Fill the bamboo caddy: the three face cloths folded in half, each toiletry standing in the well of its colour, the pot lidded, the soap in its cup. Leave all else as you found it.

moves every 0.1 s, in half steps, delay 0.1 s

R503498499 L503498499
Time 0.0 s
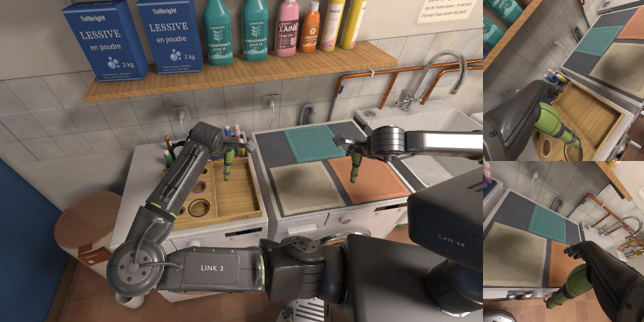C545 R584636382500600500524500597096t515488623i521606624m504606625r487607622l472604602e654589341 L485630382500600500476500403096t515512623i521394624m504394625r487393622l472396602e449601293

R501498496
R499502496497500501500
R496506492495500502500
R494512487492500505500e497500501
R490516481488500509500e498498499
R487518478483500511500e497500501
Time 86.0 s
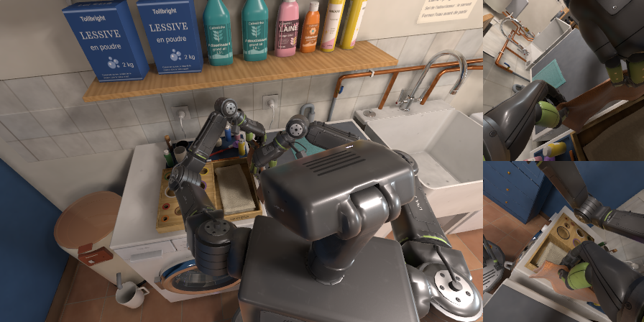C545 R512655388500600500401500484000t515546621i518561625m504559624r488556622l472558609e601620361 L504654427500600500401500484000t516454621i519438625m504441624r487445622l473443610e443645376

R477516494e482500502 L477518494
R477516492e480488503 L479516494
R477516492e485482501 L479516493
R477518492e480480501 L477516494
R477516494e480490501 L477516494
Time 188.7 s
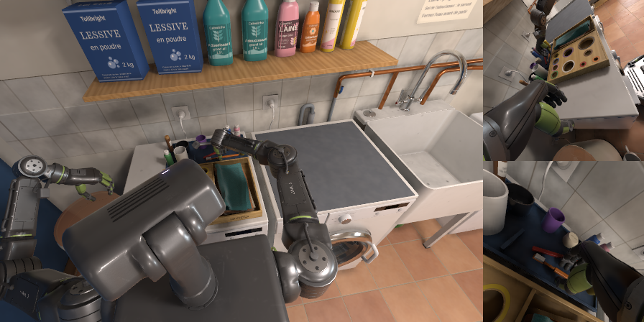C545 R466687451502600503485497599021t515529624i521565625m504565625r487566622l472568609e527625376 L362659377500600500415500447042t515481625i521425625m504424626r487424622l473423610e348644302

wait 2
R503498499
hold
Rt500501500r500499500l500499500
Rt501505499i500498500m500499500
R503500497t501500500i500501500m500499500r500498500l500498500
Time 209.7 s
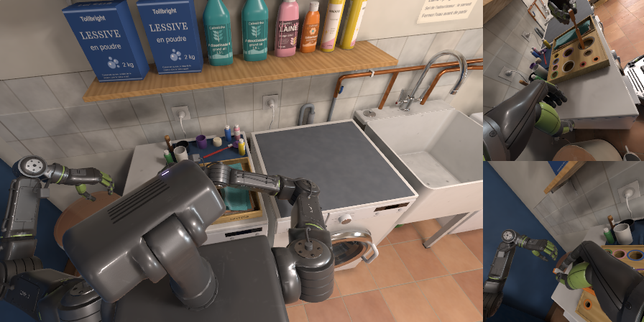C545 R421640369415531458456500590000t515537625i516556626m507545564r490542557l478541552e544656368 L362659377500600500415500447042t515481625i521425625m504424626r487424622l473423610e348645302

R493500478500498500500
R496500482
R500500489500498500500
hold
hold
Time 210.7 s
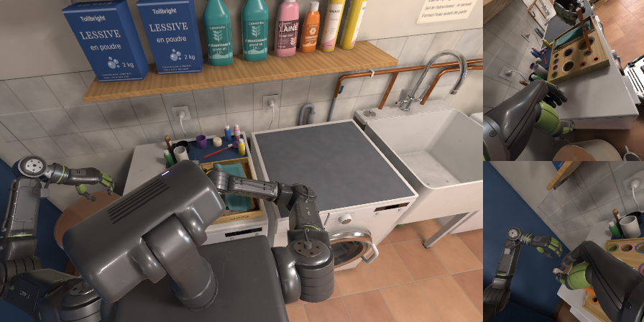C545 R420642366414523455454502589000t515537625i516556626m507545564r490542557l478541552e543662365 L362659377500600500415500447042t515481625i521425625m504424626r487424622l473423610e348645302

R506512500488500515500
R506510500488500515500
R506510502488500515500
R506512502490502516500
R506510500491502514500
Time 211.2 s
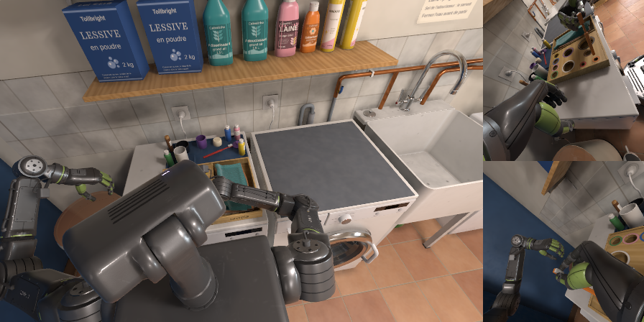C545 R421645367411506454454504589000t515537625i516556626m507545564r490542557l478541552e545670358 L362659377500600500415500447042t515481625i521425625m504424626r487424622l473423610e348645302

R504506499492500510500
R504504499495500507500
R503502499497500503500
R503498499
hold
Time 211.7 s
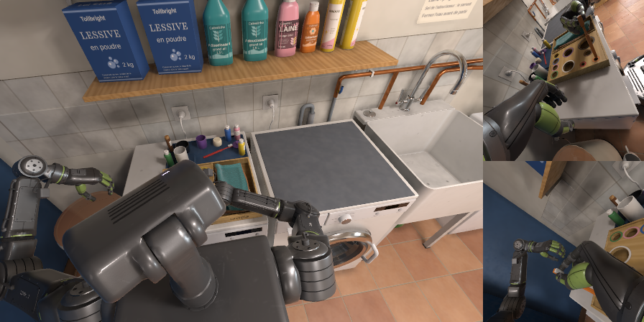C545 R421647367411499454454506589000t515537625i516556626m507545564r490542557l478541552e546673356 L362659377500600500415500447042t515481625i521425625m504424626r487424622l473423610e348645302

hold
R504500499501500503500
R504502501
R504504501499500504500
R504504501501500504500
R502506501
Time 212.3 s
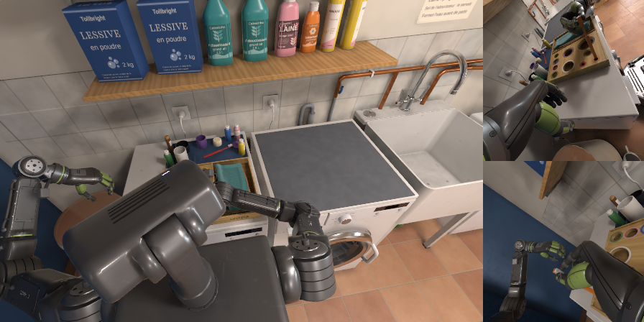C545 R422647368411497454454505589000t515537625i516556626m507545564r490542557l478541552e546674356 L362659377500600500415500447042t515481625i521425625m504424626r487424622l473423610e349645302

R503506499
R503508497
R503508499
R503504499
hold
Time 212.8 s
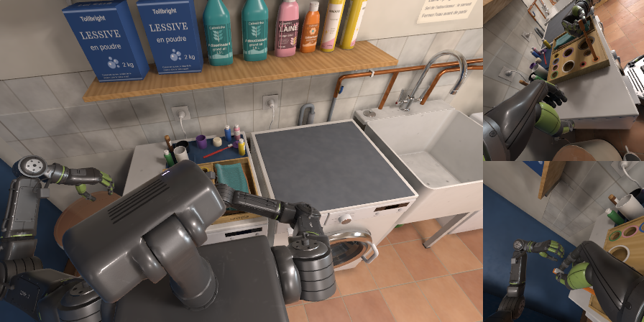C545 R422650368411497454454504589000t515537625i516556626m507545564r490542557l478541552e547674355 L362659377500600500415500447042t515481625i521425625m504424626r487424622l473423610e349645302

hold
hold
R503500499
R503504499
R503508499
R501510498
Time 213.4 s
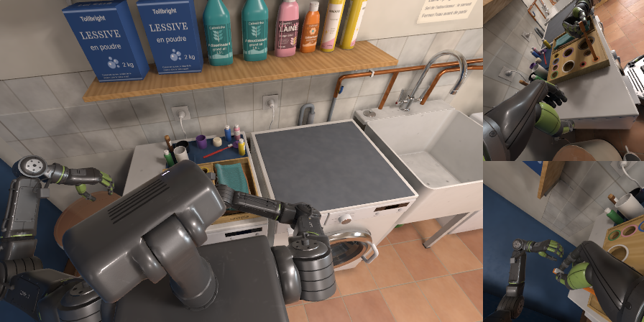C545 R422651368411497454454504589000t515537625i516556626m507545564r490542557l478541552e547674354 L362659377500600500415500447042t515481625i521425625m504424626r487424622l473423610e349645302

R501512496
R503512497
R503512499
R503512499
R503508497
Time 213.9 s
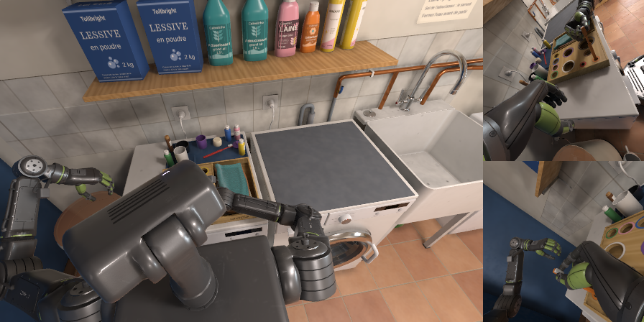C545 R422655368411497454454504589000t515537625i516556626m507545564r490542557l478541552e547675353 L362659377500600500415500447042t515481625i521425625m504424626r487424622l473423610e349645302

R503504497
R501502498
hold
hold
hold
Rt500505499i501496499
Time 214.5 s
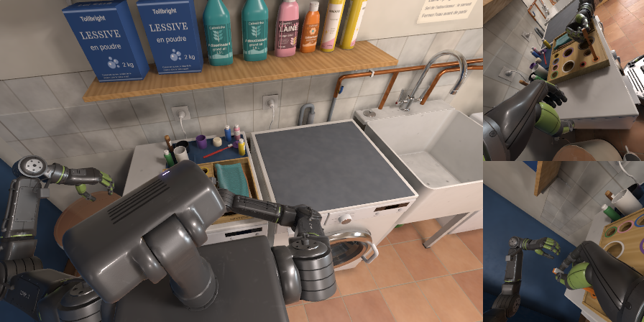C545 R422656368411497454454504589000t516537625i516556626m507545564r490542557l478541552e547676353 L362659377500600500415500447042t515481625i521425625m504424626r487424622l473423610e349645302

Rt499500500i500501500
Rt500498500i500502500
Rt500496500i499504500
Rt500490499i499510499m500500502r500500502l500500502
Rt500488499i499512499m500499505l500500503
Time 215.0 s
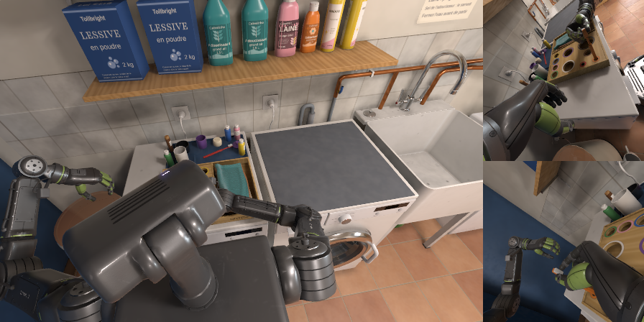C545 R421656368411497454454504589006t516532625i516561626m507545565r490542558l478541553e547676353 L362659377500600500415500447042t515481625i521425625m504424626r487424622l473423610e349645302

Rt499492499i499508499m500500504r500498506l500500503
Rm500499506r500498505l501498505
Rm499499505r500499504l501498503
Rl500499503
R506496500r500500502
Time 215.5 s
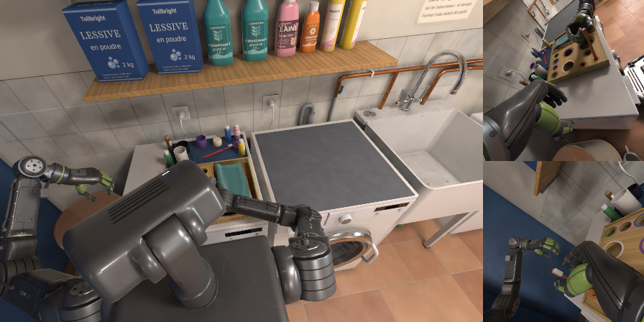C545 R421656368411497454454504589017t515524624i515569625m506543573r491541564l479539558e547676353 L362659377500600500415500447042t515481625i521425625m504424626r487424622l473423610e349645302

R514498503m500500501
R523498508
R531496513
R536494517m500501501
R540494519
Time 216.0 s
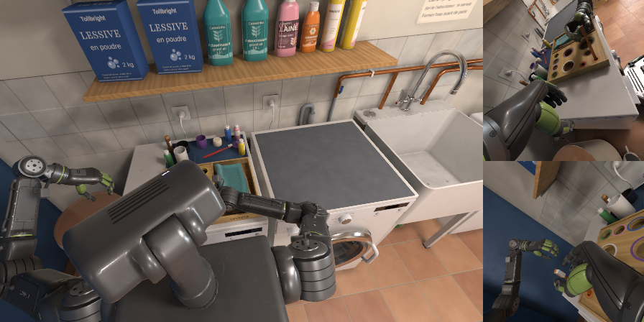C545 R428656371411497454454504589017t515524624i515569625m506543573r491540565l478540559e554671355 L362659377500600500415500447042t515481625i521425625m504424626r487424622l473423610e349645302

R533494514
R517494506
hold
hold
hold
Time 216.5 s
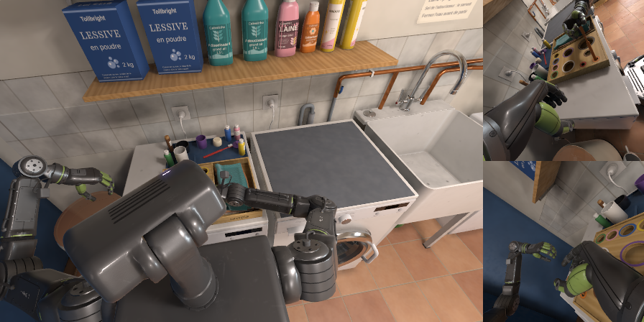C545 R432655373411497454454504589017t515524624i515569625m506544574r491540565l478540559e559666357 L362659377500600500415500447042t515481625i521425625m504424626r487424622l473423610e349645302

R506498496501504503500t500502500i500498500
R512500496503508503500t500505499i501495499m500500497r499500498l501500498
R515504493506512502500t500501500i500499500m500500501r500500501l501499500
R519506494506514502500t501504499i501496499m500500499r500500499l501500499
R519512494503516503500t500499501i500501501m500500502r500500501l500500501
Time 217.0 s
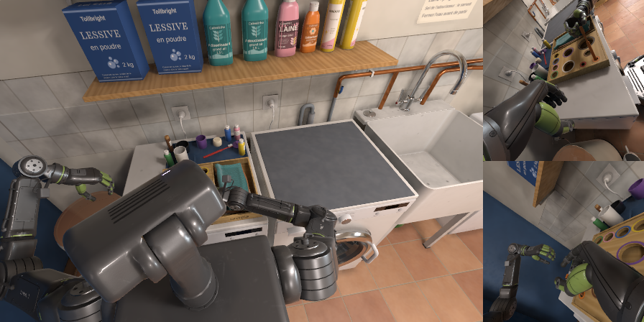C545 R435656372408497461461500592013t515527624i515567625m506543573r490540565l479539558e559676348 L362659376500600500415500447042t515481625i521425625m504424626r487424622l473423610e349645302

R519514494501518503500t500503500i500497500m500500499r500500499l500500499
R515520495500516500500t499498501i499501501m500500501r500500501l500500501
R511522498500510500500t500504499i500497499m500500499e498524465
R507512498500506500500t500501500i500499500m500500501e499510485
Rt500504499i500497499e498504495
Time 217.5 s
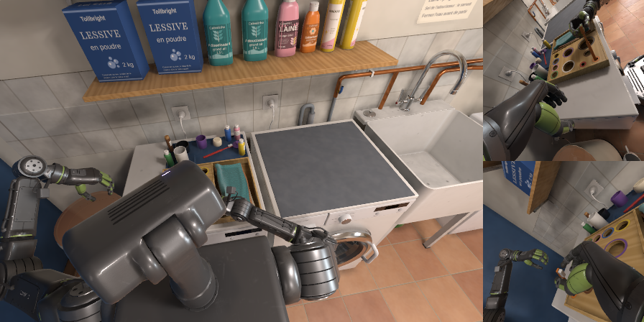C545 R437661372404497472472500596010t515529624i515565625m506543573r490540566l479539559e558686336 L362659376500600500415500447042t515481625i521425625m504424626r487424622l473423610e349645302

Rt500505499i500495499m500500497r500500497l500500498
hold
Rt500501501i500499501m500500501r500500501l500500501
R501498498t500500501i500500501
Rt500500501i500499501
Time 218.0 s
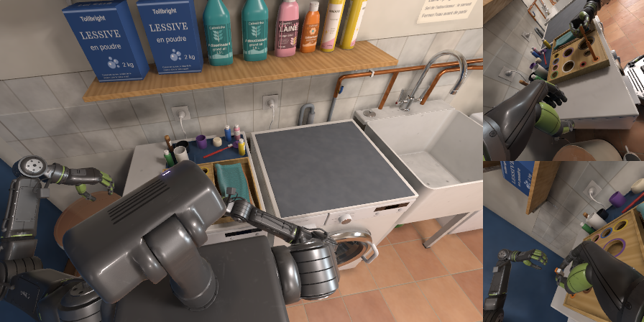C545 R437661372404497473473500596005t515533624i516562625m506543573r490540565l479539559e557686335 L362659377500600500415500447042t515481625i521425625m504424626r487424622l473423610e349645302

Ri500499500
Rt500504499i500495499m500500498r500500498l500500498
Rt500501500i500499500m500501500r499500500l501500500
Rt500504499i500496499m500500498r500500498l500500498
Rt500500501i500501500m500500501r500500501l500500501
Rt500504499i500496499m500500499r500500498l500500499
Rm500500497r500500497l500500498
Rl501500497
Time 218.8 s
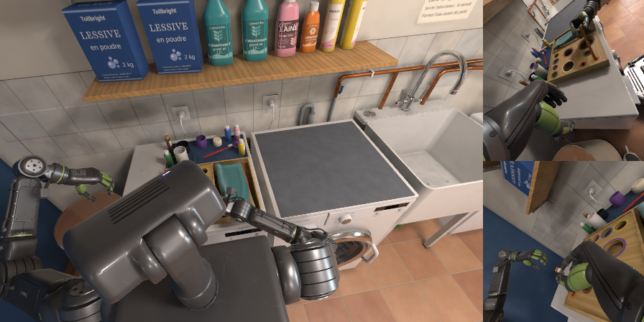C545 R437661372404497473473500596000t515536624i516558625m507543573r490540564l478539558e557686335 L362659377500600500415500447042t515481625i521425625m504424626r487424622l473423610e349645302

Rt500503499m500500497r500500497
Rm500500497r500501498l501501498
Rm500500497r500501498l500501498
hold
Rr500501498
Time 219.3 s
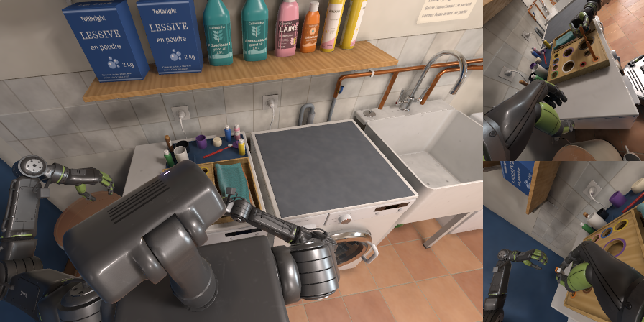C545 R437661372404497473473500596000t515536624i516558625m507544567r490541560l479540554e557686335 L362659377500600500415500447042t515481625i521425625m504424626r487424622l473423610e349645302

hold
hold
R501496496501500498500
R499492496501500496500
R497488497502500494500
R495486496503500491500
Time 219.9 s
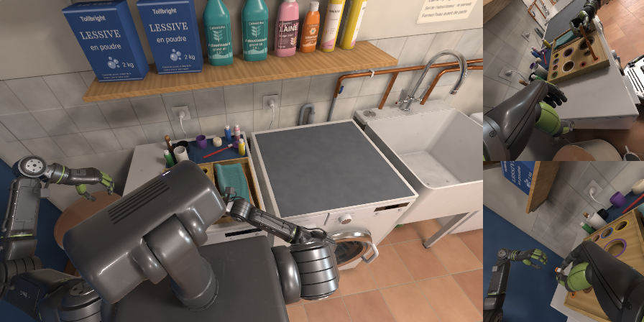C545 R437660372404500473473500596000t515536624i516558625m507544567r490542559l479540554e557686336 L362659377500600500415500447042t515481625i521425625m504424626r487424622l473423610e349645302

R491484495504498489500l500500499
R489482494505498487500i501497499
R488484493505500485500
R486482493506500483500
R484482492507500481500t501503499i500497499
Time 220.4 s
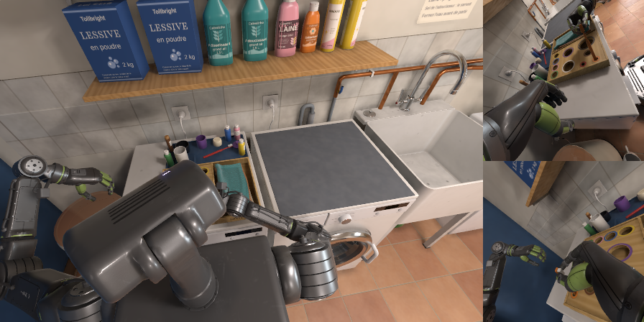C545 R433657371405514472472500596000t515536624i517557625m507544567r490542559l478540553e552683343 L362659377500600500415500447042t515481625i521425625m504424626r487424622l473423610e349645302

R484484492504500482500
R484486492504500482500
R484486490506500483500
R484488492506500483500
R484488492506500483500
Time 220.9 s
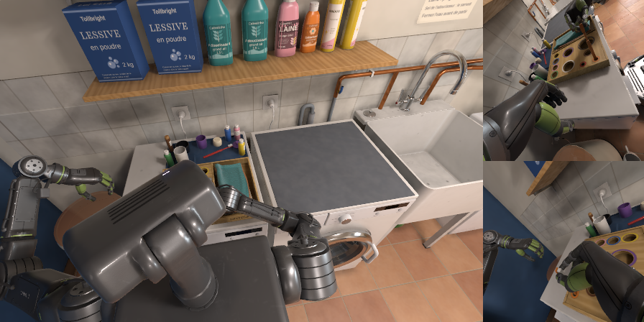C545 R428654369409531474472500596000t515536623i516557625m507544567r490542559l478540553e544679351 L362659377500600500415500447042t515481625i521425625m504424626r487424622l473423610e349645302

R482488491506500483500
R482490491506500483500
R479492493504500482500
R479492493504500482500
R480492491506500483500
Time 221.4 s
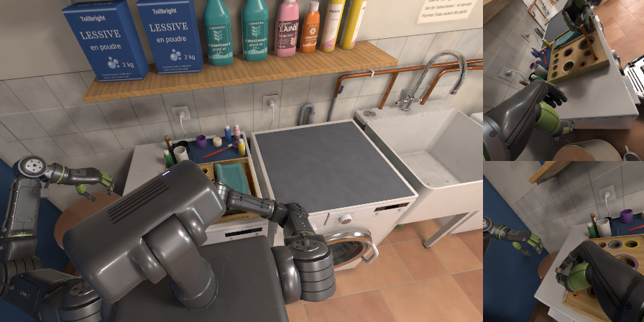C545 R422653367415547475472500596000t515537623i516557625m507544567r490542559l478540553e534673358 L362659377500600500415500447042t515481625i521425625m504424626r487424622l473423610e349645302

R482494491505500485500
R486494493505500487500
R488496493504500489500
R491498495503500492500
R493498495501500496500
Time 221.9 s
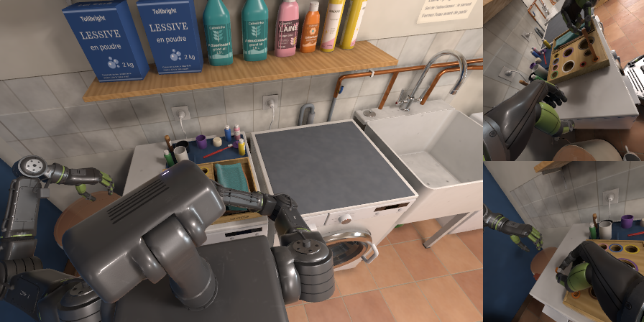C545 R418653366421557477472500596000t515537623i516557625m507544567r490542559l478540553e527668362 L362659377500600500415500447042t515481625i521425625m504424626r487424622l473423610e349645302

R497496497501500498500
hold
hold
R503500499
R503502499
R501502498
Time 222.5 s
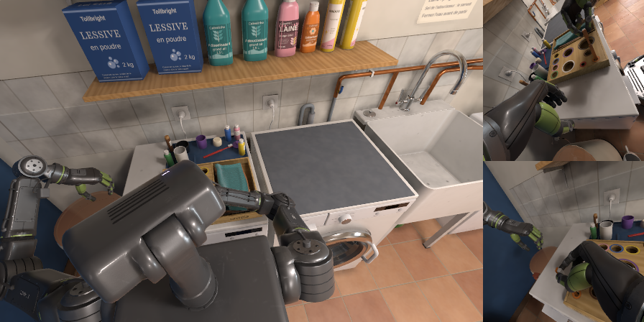C545 R417653366422559477472500596000t515537623i516557625m507544567r490542559l478540553e525667362 L362659377500600500415500447042t515481625i521425625m504424626r487424622l473423610e349645302

R501502498
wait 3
R503498499
hold
hold
R503500499t501502500
Rt500501500i500499500
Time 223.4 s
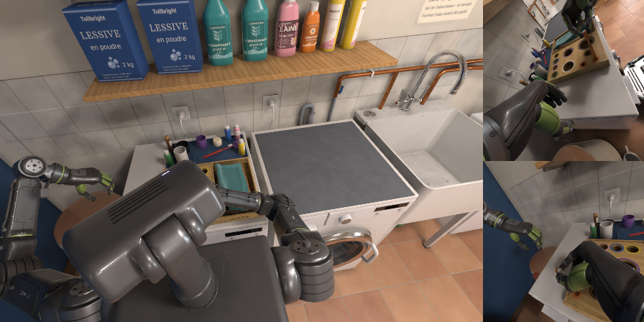C545 R417654366422559478472500596000t515537623i516557625m507544567r490542559l478540553e525668362 L362659377500600500415500447042t515481625i521425625m504424626r487424622l473423610e349645302

Rt500499500i500501500
Rt500497500i500503500
Rt500495500i500505500
Rt500493500i499507500m500500502r500499503l500499502
Rm500499504r500498503l500499504
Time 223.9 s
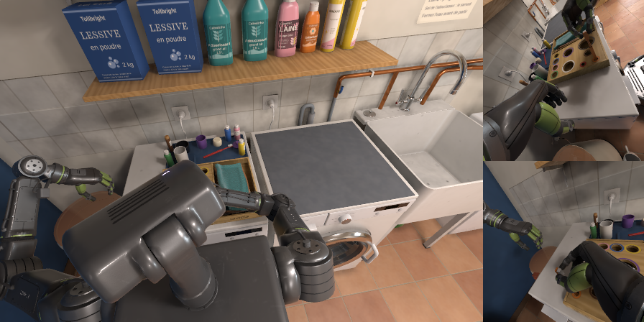C545 R417654366422559478472500596005t515532624i516561625m507544567r490542559l478540553e525668362 L362659377500600500415500447042t515481625i521425625m504424626r487424622l473423610e349645302

Rt500496501i499504501m500498504r500498504
Rm500499503r500499503l500500503
Rm500500502
Rr500500502l501500502
Rm499501502
Rr500500502
Rr500501501l500500501
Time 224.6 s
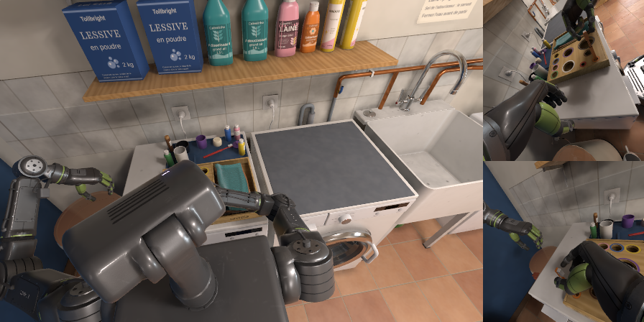C545 R417654366422559478472500596012t515527625i515567626m506543573r491539565l479539559e525668362 L362659377500600500415500447042t515481625i521425625m504424626r487424622l473423610e349645302

Rm500501501
R503496499e502492505
R508490501 L503496497500496500500
R518484504 L501496496500492500500
R526478505 L502496494500490500500
R532474505 L503494492500486500500l500499500
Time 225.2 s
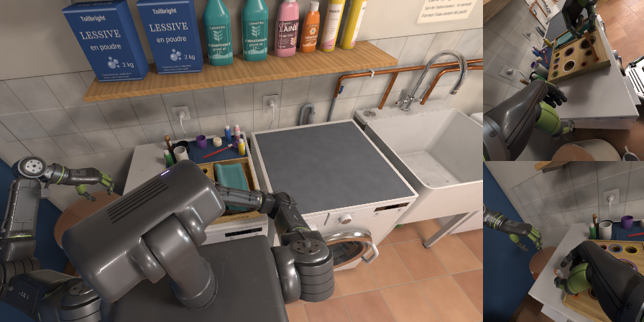C545 R419652367422559478472500596013t515527625i515567626m506544574r491540566l479539560e528666364 L362659376500600500417500444042t515481625i521425625m504424626r487424622l473423610e348644301

R541478510501500496500 L503494492500482500500
R551484512502500494500 L500494494500478500500t500501500i500499500
R561486513503500491500 L501494492500476500500
R570486517504498489500 L501494492500474500500t500501500i500499500m500499500r500499500l500499500
R578488520505500487500e568470507 L501494492500470500500i500499500
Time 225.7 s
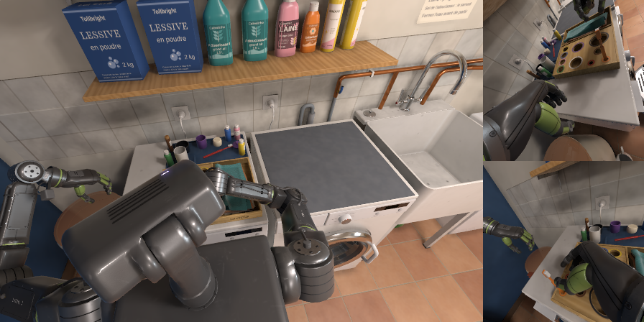C545 R431647370425562479472500596013t515527625i515567626m506544574r491540566l479539560e536662365 L362658375500600500428500431043t515482625i521424625m504424626r487424622l473422610e346643295

R586490520503500486500 L499494491502468501500t500502500i500499500r500498500l500498500
R588490521503500486500 L499494491502468501500r500499500
R586492520505500485500 L499494491500468500500i500499500m500499500r500499500
R584496520505500485500 L499494491500468500500i500499500
R584498520504502484500 L499494491500468500500i500499500m500499500r500499500
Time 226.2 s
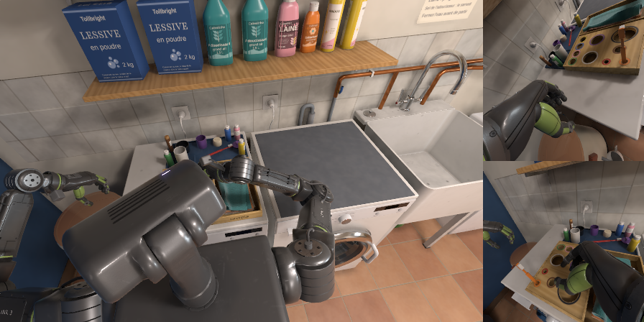C545 R456645376435573482472499596013t515527625i515567626m506544574r491540566l479539560e560653363 L361657373500600500454500411046t515484625i521423625m504423626r487422622l472420610e344638284

R584500520504502482500 L501494492500468500500
R582502519504502482500 L501494492500468500500t500501500i500499500m500499500r500499500l500499500
R582506521504504482500 L499494491500468500500
R582508521505504481500 L499496491500468500500i500499500r500499500
R582510519505504481500 L499496491500468500500
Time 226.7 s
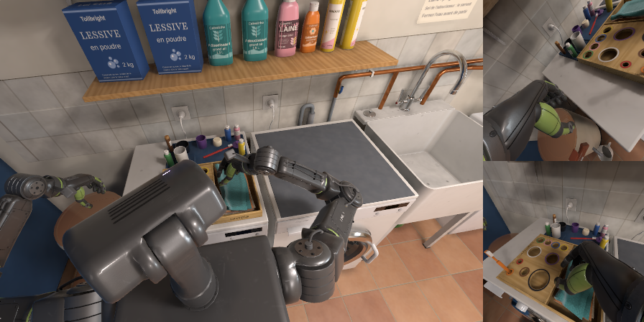C545 R479647382447584486475500597013t515527625i515567626m506544574r491540566l479539560e578647355 L361656371500600500484500401048t515484625i521422625m504422626r487421622l472419610e342631277

R582512519504504482500 L499494491500468500500t500501500i500499500m500499500r500499500l500499500
R582516519504504482500 L501494492500468500500
R582518521504504482500 L501496492500468500500
R582522521504504482500 L501496492500468500500
R580522520504504482500 L501496492499468502500i500499500m500499499r500499500l500499500
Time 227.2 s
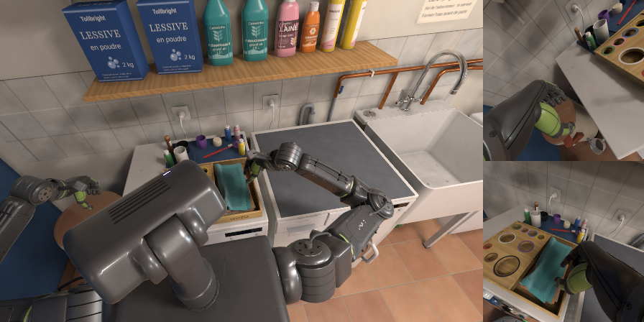C545 R500651387460591491479500598013t515527625i515567626m506544574r491540566l479539560e590642345 L360656369500600500511500401049t515485625i521421625m504421626r487420622l472418610e342627275

R576522519504504482500 L502496494499470502500
R570524517504504482500 L502496494500472500500t500501500
R563524514503504486500 L500498494500474500500
R557522514502502488500 L500498494500478500500
R547518511504502489500 L501498496500482500500
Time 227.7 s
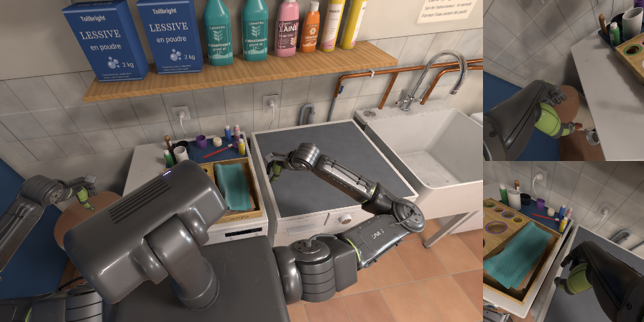C545 R523659392476597495483501598013t515527625i515567626m506544574r491540566l479539560e601636330 L360655368500600500541500409051t515486625i521420625m504420625r487420622l472418610e343631278

R539514510503502491500 L501498496500484500500
R530512506502502494500 L499498496499488502500
R522508504501502496500 L501498498499492502500
R511504500
R503500499501500498500 L501498498
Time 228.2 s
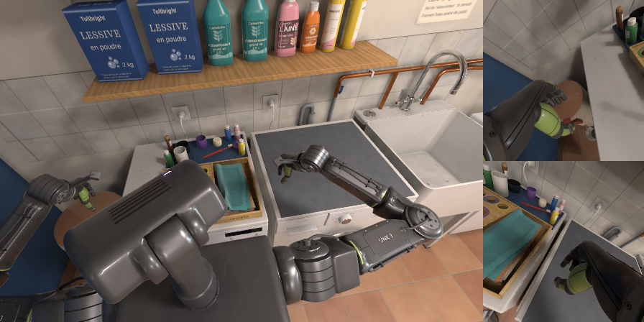C545 R532663395482598497484500599013t515527625i515567626m506544574r491540566l479539560e603633325 L360655367500600500552500414051t515486625i521420625m504420625r487420622l472418610e343634281

hold
R500498500
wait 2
L498498499
R498498499 L498500499
hold
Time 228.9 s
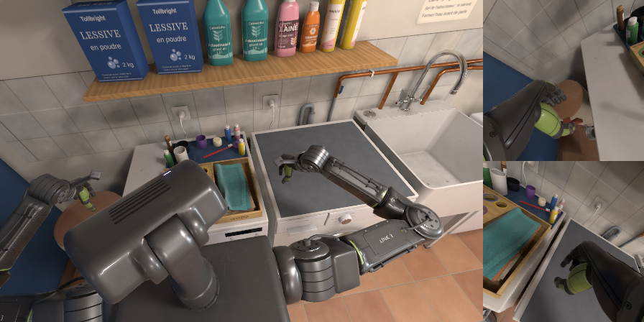C545 R532663395483599498484500599013t515527625i515567626m506544574r491540566l479539560e603633326 L360655367500600500552500414051t515486625i521420625m504420625r487420622l472418610e343634281

hold
hold
R503496499e500488500 L501494498
R503484499e500478500 L501482498e500484500
R500466500e500468500 L501466498e500468500
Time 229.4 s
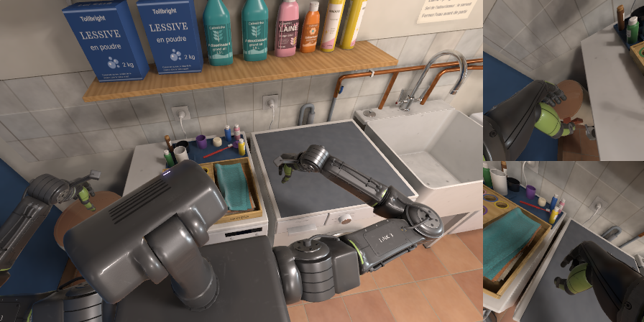C545 R532661395483599498484500599013t515527625i515567626m506544574r491540566l479539560e603631326 L360654367500600500552500414051t515486625i521420625m504420625r487420622l472418610e343633281

R500454500e499460502 L500452500e499458502
R501448498e499460504 L500448500e500462506
R501458498e499466502 L501458498e501468504
R501464498e500468500 L501464498e501468503
R501466498e500466500 L501466498e500464500
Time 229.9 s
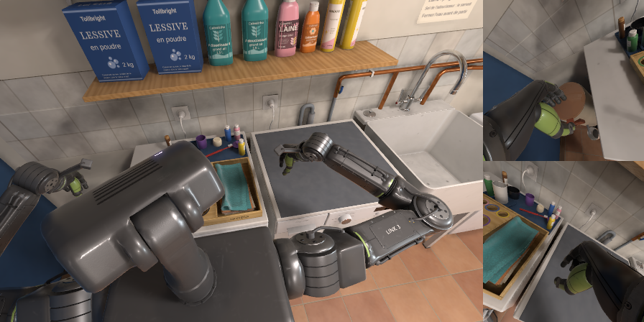C545 R531650395483599498484500599013t515527625i515567626m506544574r491540566l479539560e603622326 L360643367500600500552500414051t515486625i521420625m504420625r487420622l472418610e343625282

R501468498e500468500 L501468498e500466500
R501470498e500470500 L501470496e502470501
R501466498e500466500 L501466498e500468500
R501468498e501466498 L501468498e500466500
R501482498e501472496 L501482498e500468494
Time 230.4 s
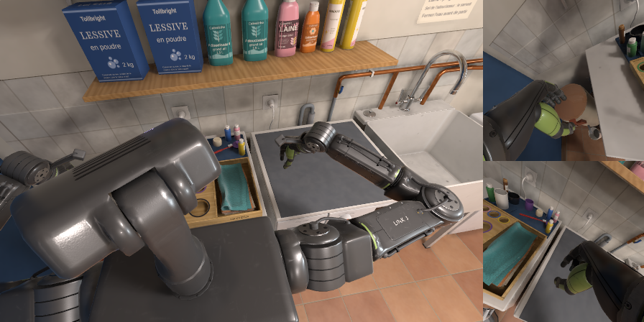C545 R531641395483598498484500599013t515527625i515567626m506544574r491540566l479539560e603612326 L360633367500600500552500414051t515486625i521420625m504420625r487420622l472418610e343614281

Le500482494
hold
hold
hold
hold
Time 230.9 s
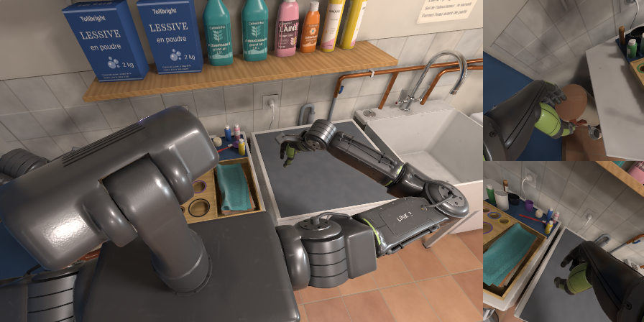C545 R531640395483598498484500599013t515527625i515567626m506544574r491540566l479539560e603610326 L360633367500600500552500414051t515486625i521420625m504420625r487420622l472418610e343611280

L501496498 B501496496
B503486486
B505474473
B507463461
B509454451
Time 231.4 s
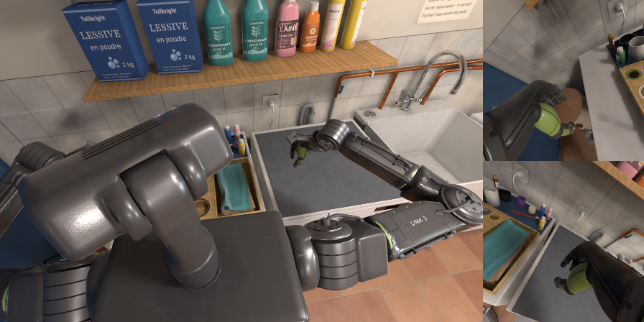C545 R544640394483599499490499599013t515527625i515567626m506544574r491540566l479539560e611610322 L371634376500600500547500412051t515486625i521420625m504420625r487420622l472418610e349612289

B510447444
B510443440
R498496495 B510442440
B510444442
B509449446
